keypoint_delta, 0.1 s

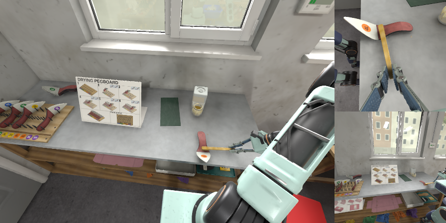R 375 725 352, -55 81 18, 5 -18 98, 13. Base. Head 6 49. Camera 762, 0 75 66, 100 0 0

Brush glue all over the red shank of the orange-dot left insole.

R506502499499498505499500496 B500500500 E499500
